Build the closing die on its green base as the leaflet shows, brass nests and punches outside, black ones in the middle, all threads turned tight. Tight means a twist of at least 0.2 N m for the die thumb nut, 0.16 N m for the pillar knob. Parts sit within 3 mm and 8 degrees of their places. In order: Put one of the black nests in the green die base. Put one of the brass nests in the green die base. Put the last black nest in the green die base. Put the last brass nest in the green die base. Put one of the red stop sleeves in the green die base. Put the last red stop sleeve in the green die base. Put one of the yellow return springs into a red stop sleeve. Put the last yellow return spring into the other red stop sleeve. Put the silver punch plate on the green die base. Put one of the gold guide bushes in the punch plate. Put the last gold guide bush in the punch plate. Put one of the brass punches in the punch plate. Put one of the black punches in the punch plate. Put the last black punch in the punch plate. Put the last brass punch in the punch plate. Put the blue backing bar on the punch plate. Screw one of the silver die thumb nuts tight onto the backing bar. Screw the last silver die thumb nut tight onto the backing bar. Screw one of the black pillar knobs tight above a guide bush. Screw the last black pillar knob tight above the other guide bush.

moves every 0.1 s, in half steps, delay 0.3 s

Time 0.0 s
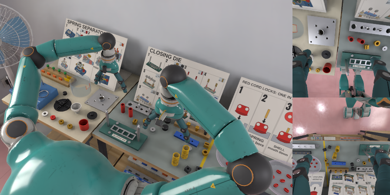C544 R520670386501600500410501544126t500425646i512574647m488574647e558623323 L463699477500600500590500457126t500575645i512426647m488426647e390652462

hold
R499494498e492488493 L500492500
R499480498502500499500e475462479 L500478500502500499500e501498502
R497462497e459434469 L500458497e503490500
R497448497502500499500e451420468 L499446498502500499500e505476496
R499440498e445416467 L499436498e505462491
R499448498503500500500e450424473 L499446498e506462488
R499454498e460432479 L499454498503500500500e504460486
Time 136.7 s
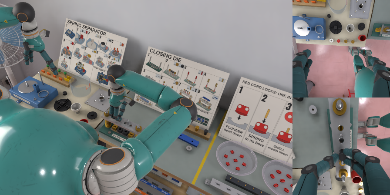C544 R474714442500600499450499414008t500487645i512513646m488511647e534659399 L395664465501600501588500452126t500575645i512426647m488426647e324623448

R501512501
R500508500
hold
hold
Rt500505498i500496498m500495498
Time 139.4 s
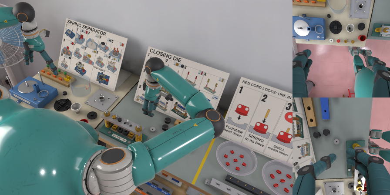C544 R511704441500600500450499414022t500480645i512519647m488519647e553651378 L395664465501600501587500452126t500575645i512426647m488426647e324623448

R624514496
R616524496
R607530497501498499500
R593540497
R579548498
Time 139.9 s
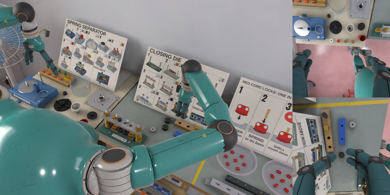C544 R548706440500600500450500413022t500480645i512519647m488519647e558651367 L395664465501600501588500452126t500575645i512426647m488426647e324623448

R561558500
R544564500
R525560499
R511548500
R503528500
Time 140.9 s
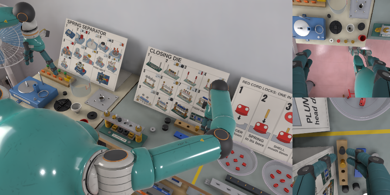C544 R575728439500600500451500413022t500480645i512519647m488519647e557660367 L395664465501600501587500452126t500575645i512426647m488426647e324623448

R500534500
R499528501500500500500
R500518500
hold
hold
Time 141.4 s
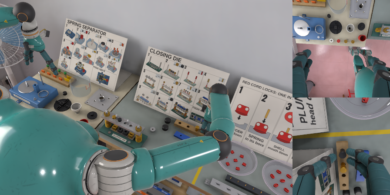C544 R576733439500600501450500413022t500480645i512519647m488519647e557663368 L395664465500600501587500452126t500575645i512426647m488426647e324623448

Rt500504500i500496500m500495500
Rt500505500i500495500m500494500
Rt500505500i500495500
Rt500505500i500495500m500494500
Rt500505500i500495500m500494500
Rt500500499i500495500m500499500
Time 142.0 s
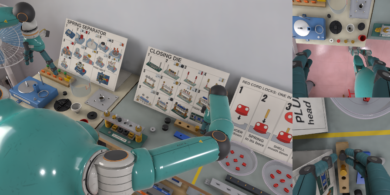C544 R576735439500600500450500413014t500484645i512515647m488515647e556664368 L395664465501600501587500452126t500575645i512426647m488426647e324623448

Rt500504498i500497499m500496498
Rt500508496i500495497m500493496
Rt500511496i500495497m500492497
Rt500508497i500496498m500495498
hold
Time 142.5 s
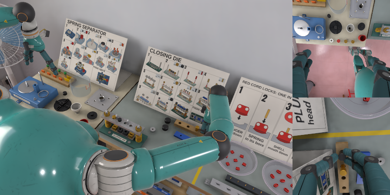C544 R576735439500600500450500413010t500485645i512512647m488513647e556664368 L395664465501600501587500452126t500575645i512426647m488426647e324623448

Ri500495498m500494497
hold
R500496500t500508497m500493497
R500478500
R500454500
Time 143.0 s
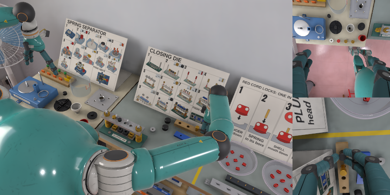C544 R576735439500600500450500413008t500487645i512512646m488513647e556664368 L395664465501600501587500452126t500575645i512426647m488426647e324623448

R494430500i500494498
R484416499
R473414499t500509497
R460422498
R446430499t500509496m500492497
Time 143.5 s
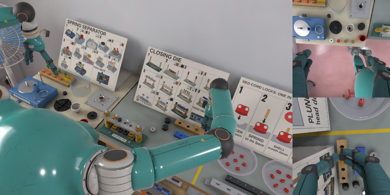C544 R575723439500600501450501413008t500487645i512512646m488512646e558659367 L395664465501600501587500452126t500575645i512426647m488426647e324623448

R435440499499500501500i500493497
R419452501
R407462500t500509496
R392470501
R383478499
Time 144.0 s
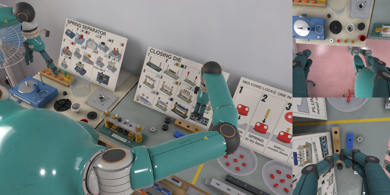C544 R561704439500600501450501413008t500487645i512512646m488512646e559650364 L395664465500600501588500452126t500575645i512426647m488426647e324623448

R377488500
R374494500e484494537
R374500500
R374500500
R371504500
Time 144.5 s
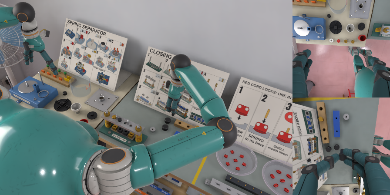C544 R534698439500600501450501413008t500487645i512512646m488512646e557648369 L395664465500600501587500452126t500575645i512426647m488426647e324623448

R373506501499500501500
R380512499
R394516499
R422526498
R453536500
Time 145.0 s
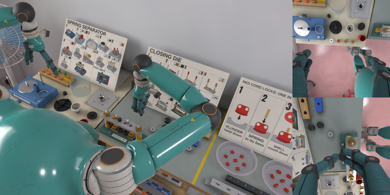C544 R496699439500600500450500413008t500487645i512512646m488512646e549649384 L395664465500600501587500452126t500575645i512426647m488426647e324623448

R480544501
R494546500
R500528500
hold
hold
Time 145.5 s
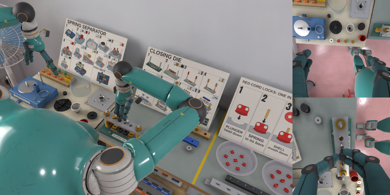C544 R481708438499600500450500413008t500487645i512512646m488512646e540653394 L395664465500600501587500452126t500575645i512426647m488426647e324623448

R501506501
R503514503499500499500
R501516501
R500514500500498497500
R500514500
R500516500
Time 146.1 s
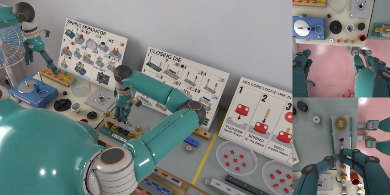C544 R481712439500600499450499413008t500487645i512512646m488512646e540656394 L395664465501600501587500452126t500575645i512426647m488426647e324623448

R501518501
R500518500
R500516500
R500514500
hold
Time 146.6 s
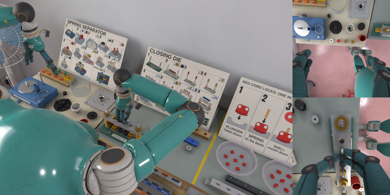C544 R481716439501600499451500413008t500487645i512512646m488512646e540658394 L395664465501600501587500452126t500575645i512426647m488426647e324623448

hold
hold
Rt500505499i500496499m500496499
Rt500499500i500499500m500499500
Rt500499500i500502500m500502500
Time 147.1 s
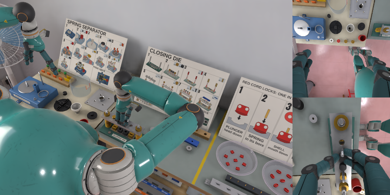C544 R481718439501600499451500413008t500488645i512512646m488512646e540660394 L395664465501600501587500452126t500575645i512426647m488426647e324623448

Rt500498500i500503500m500503500
Rt500497500i500504500m500504500
hold
Rm500503500
hold
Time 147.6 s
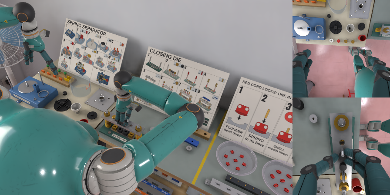C544 R481718439501600499451500413012t500485645i512515647m488515647e540660394 L395664465501600501587500452126t500575645i512426647m488426647e324623448

Rm500501500
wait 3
R500480500t500498500i500502500m500501500
R503456500
R513432501t500498500
R528424502m500501500
R554438504t500499500
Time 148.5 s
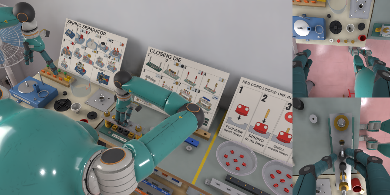C544 R481717439501600499451500413018t500482646i512517647m488518646e540659394 L395664465500600501587500452126t500575645i512426647m488426647e324623448

R578464505
R599486505499502501500
R615494506
R622498508
R622502508
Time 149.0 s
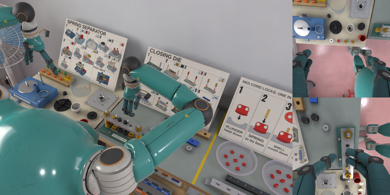C544 R492701439501600500451500413021t500480646i512519647m488519647e545650388 L395664465501600501587500452126t500575645i512426647m488426647e324623448

R622506508
R622508508503500500500
R619514508
R612520506
R602530505
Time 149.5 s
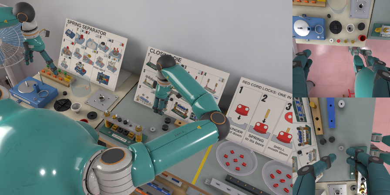C544 R524701441500600499450499413022t500480646i512519647m488519647e555649374 L395664465501600501587500452126t500575645i512426647m488426647e324623448

R591538506
R577546506
R564554505
R548564504
R535568503
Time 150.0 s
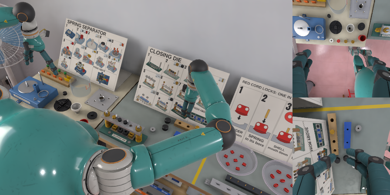C544 R554708443500600500450500413022t500480646i512519647m488519647e557652369 L395664465501600501588500452126t500575645i512426647m488426647e324623448

R520560502
R508548500
R503528500
hold
hold
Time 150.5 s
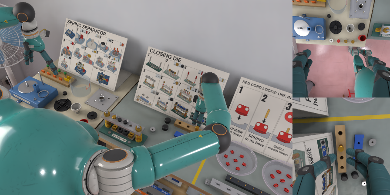C544 R566724444500600500450500413022t500480646i512519647m488519647e556659371 L395664465500600501587500452126t500575645i512426647m488426647e324623448

hold
R500512500
R500526503
R500532503
R501528501
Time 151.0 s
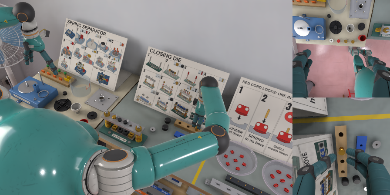C544 R566728444500600500450500413022t500480646i512519647m488519647e556661371 L395664465501600501587500452126t500575645i512426647m488426647e324623448

R500518500
hold
hold
Rt500504500i500496500m500496500
Rt500505500i500495500m500495500
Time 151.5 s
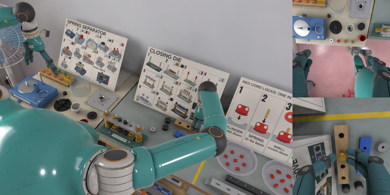C544 R566735444500600500450500413022t500480646i512519647m488519647e555664372 L395664465501600501587500452126t500575645i512426647m488426647e324623448

Rt500505500i500495500m500495500
Rt500505500i500495500m500495500
Rt500505500i500495500m500495500
Rt500501500i500494500m500499500
Rt500503499i500498499m500497499
Rt500507496i500496497m500494497
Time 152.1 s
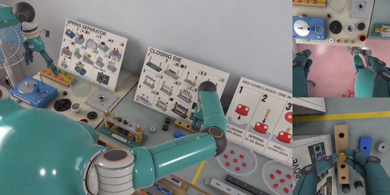C544 R566735444500600500450500413012t500485646i512514647m488514647e555664372 L395664465501600501587500452126t500575645i512426647m488426647e324623448

Rt500511495i500494497m500492497
Rt500508497i500495498m500494498
Rt500508497m500494498
Ri500494498
Rm500493497
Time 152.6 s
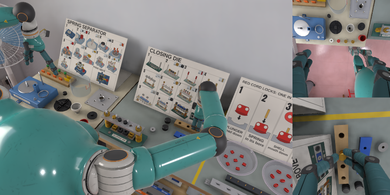C544 R566735445500600500450500413008t500487645i512512646m488513647e555664372 L395664465500600501587500452126t500575645i512426647m488426647e324623448

hold
hold
R500478500t500509497
R499452499
R493428499t500509496m500492497
R486420498i500493497
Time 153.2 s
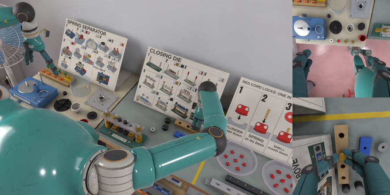C544 R566734444500600500450500413008t500487645i512512646m488513646e555664372 L395664465501600501587500452126t500575645i512426647m488426647e324623448

R472420495t500509496
R457428493
R440440493499500501500m500491497
R426448491t500510496
R412462489
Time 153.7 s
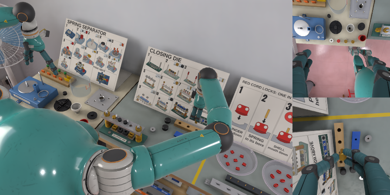C544 R562715444501600500450501413008t500487645i512511646m488513646e557655370 L395664465501600501588500452126t500575645i512426647m488426647e324623448

R398470489
R386482487
R379490485e491492522
R376494485
R376498485
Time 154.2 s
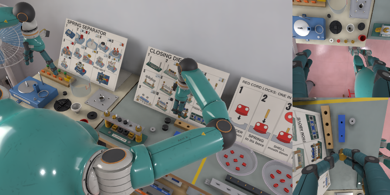C544 R538703441500600500450500413007t500487645i512511646m488513647e557650369 L395664465500600501588500452126t500575645i512426647m488426647e324623448

R376500485
R379500485
R392500486
R411502490
R440510493
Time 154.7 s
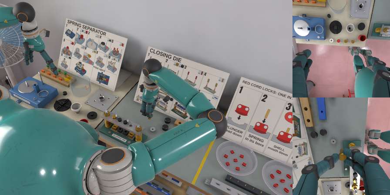C544 R508702437500600500450500413007t500487645i512511646m488513647e553650378 L395664465500600501587500452126t500575645i512426647m488426647e324623448

R470520497
R490532499
R497538500
R500526500
R500508500
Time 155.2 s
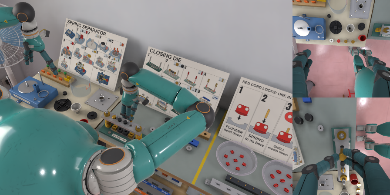C544 R488704435500600500450500413007t500487645i512511646m488513647e546652388 L395664465501600501587500452126t500575645i512426647m488426647e324623448

hold
hold
R503506500499500501500
R504512501497500503500
R503516503
R501516501500500503500
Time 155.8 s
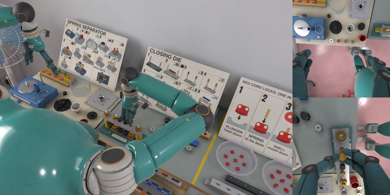C544 R487710435499600500450500413007t500487645i512511646m488513647e546655388 L395664465501600501587500452126t500575645i512426647m488426647e324623448

R500514500
R500514500
R499518499
R499522499
R500518500
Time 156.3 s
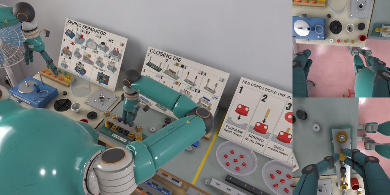C544 R488714435497600499450498413007t500487645i512511646m488513647e546658387 L395664465501600501587500452126t500575645i512426647m488426647e324623448

R500514500
hold
hold
hold
Rt500505498i500496499m500495498
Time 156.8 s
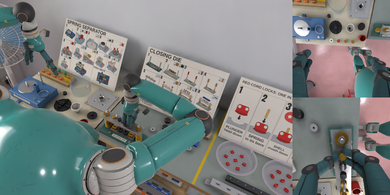C544 R488718435497600499450498413007t500488645i512511646m488513647e546660387 L395664465501600501587500452126t500575645i512426647m488426647e324623448

Rt500499500i500499500m500499500
Rt500498500i500502500m500502500
Rt500497500i500503500m500503500
Rt500496500i500504500m500504500
Ri500504500
Rt500497500
Rt500497500
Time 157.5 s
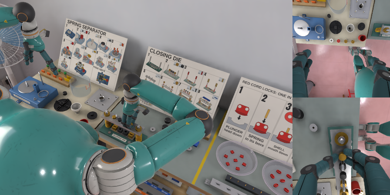C544 R488718435497600499450498413011t500486645i512513647m488514647e546660387 L395664465501600501587500452126t500575645i512426647m488426647e324623448

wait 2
Rt500501500
Rt500501500
hold
R503490500t500492500i500509500m500510499
R506470500t500483501i500518500m500521499
R523456499t500478500i500522500m500522499
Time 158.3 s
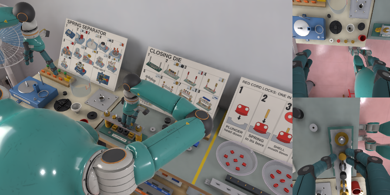C544 R488718435497600499450498413019t500482645i512517647m488518647e546661387 L395664465501600501587500452126t500575645i512426647m488426647e324623448

R552454497t500484500m500515500
R582462495499502499500
R605472494
R617484492500502500500
R620494492501502499500
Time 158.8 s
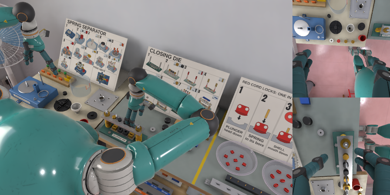C544 R496710434497600499450498413061t500460645i512538647m488539646e549656384 L395664465501600501587500452126t500575645i512426647m488426647e324623448

R614504492
R606512492500502497500
R596524494
R583538496501502499500
R571550495
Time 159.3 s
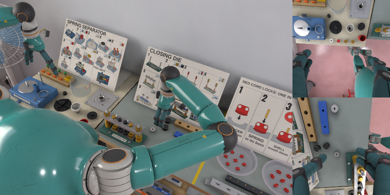C544 R526707432498600499449499414064t500459645i512540647m488540646e558652367 L395664465501600501587500452126t500575645i512426647m488426647e324623448

R558562497501502499500
R544572497
R530582498500502497500
R518578498e496528502
R508562500
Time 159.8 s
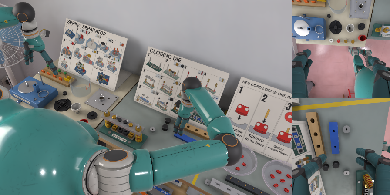C544 R546720431499600500447499415064t500459645i512540647m488540646e561655359 L395664465501600501588500452126t500575645i512426647m488426647e324623448

R504538501
R500518500
hold
hold
R499508499
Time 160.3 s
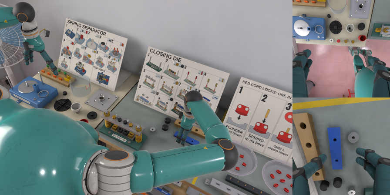C544 R550736431500600499446499416064t500459645i512540647m488540646e560663359 L395664465501600501587500452126t500575645i512426647m488426647e324623448

R499516499
R499520499
R500520500503500500500
R500520500
R500518500
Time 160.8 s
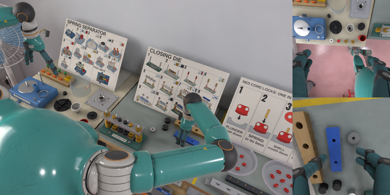C544 R550739431500600500446500416064t500459645i512540647m488540646e560664359 L395664465501600501587500452126t500575645i512426647m488426647e324623448

hold
R500504500
Rt500504500i500496500m500496500
Rt500512500i500488500m500488500
Rt500512500m500488500
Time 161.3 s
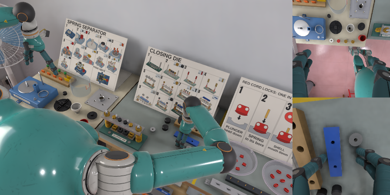C544 R550743431500600501446501416064t500459645i512540647m488540646e559666359 L395664465501600501587500452126t500575645i512426647m488426647e324623448

Rt500499500i500488500m500488500
Rt500500499i500501500m500501500
Rt500507498i500496499m500496499
Rt500516497i500493498m500493498
Rt500516497i500490498m500491498
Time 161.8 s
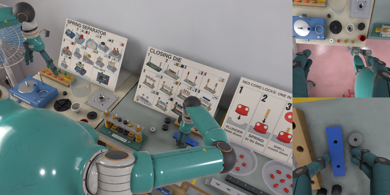C544 R550743431500600500446500416046t500466646i512530647m488528647e559666359 L395664465501600501588500452126t500575645i512426647m488426647e324623448

Rt500512498i500491499m500492499
Rt500509498i500492499m500493499
Rt500494503i500503502m500503502
R500502500t500493503i500505502m500504502
R500504500t500498501i500502501m500501501
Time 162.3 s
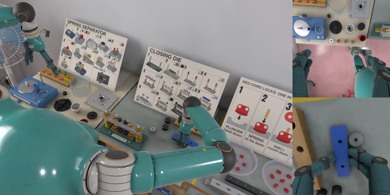C544 R550743431500600501446501416026t500479643i512522645m488523645e559666359 L395664465501600501587500452126t500575645i512426647m488426647e324623448

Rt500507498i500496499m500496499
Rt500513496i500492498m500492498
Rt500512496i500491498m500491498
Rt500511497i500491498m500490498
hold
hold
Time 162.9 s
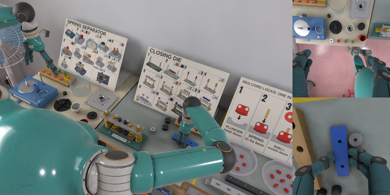C544 R550743431500600501446501416028t500478645i512522646m488523646e559666359 L395664465501600501588500452126t500575645i512426647m488426647e324623448

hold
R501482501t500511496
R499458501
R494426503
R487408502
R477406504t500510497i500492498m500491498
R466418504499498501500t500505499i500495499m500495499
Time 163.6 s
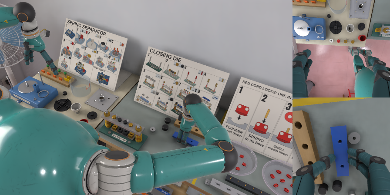C544 R549737431500600501447501416025t500479645i512521646m488522646e560664358 L395664466501600501587500452126t500575645i512426647m488426647e324623448

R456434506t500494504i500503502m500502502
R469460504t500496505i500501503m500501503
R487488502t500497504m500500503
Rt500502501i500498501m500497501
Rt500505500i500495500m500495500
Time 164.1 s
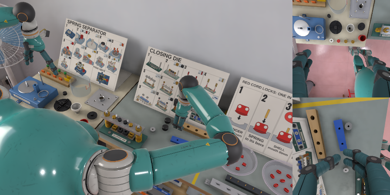C544 R541715432500600501447501415008t500488643i512513645m488513645e561654359 L395664465500600501588500452126t500575645i512426647m488426647e324623448

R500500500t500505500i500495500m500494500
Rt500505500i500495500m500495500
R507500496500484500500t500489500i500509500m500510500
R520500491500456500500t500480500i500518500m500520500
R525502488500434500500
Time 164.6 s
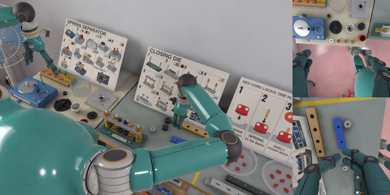C544 R541715432500600501447500415001t500491646i512510647m488509647e560654360 L395664465501600501587500452126t500575645i512426647m488426647e324623448

R525506488500422500500
R520512491500418500500i500505500
R513516493500418500500
R507518496500418500500
R506518497500418500500
